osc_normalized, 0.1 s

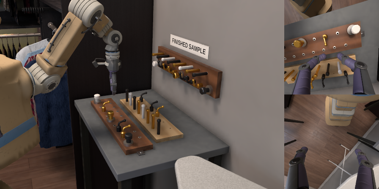R 323 -123 1105, 0 0 -100, 0 100 0, 126, tips 0 -74 146, 0 74 147. L 99 584 968, 1 -2 -100, -75 66 -3, 28, tips 0 23 146, 0 -22 146. Base. Camera 919 -323 1423, -55 75 -36, 81 59 1

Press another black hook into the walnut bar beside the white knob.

[0.000, 0.000, 0.000, 0.000, 0.000, 0.000, -1.00, 0.000, 0.000, 0.000, 0.000, 0.000, 0.000, 0.040, 0.141, 0.005, 0.006, 0.002, -0.126, 0.54, 0.000, 0.000, 0.000, 0.000, 0.000, 0.000, 0.000, 0.000, 0.000]
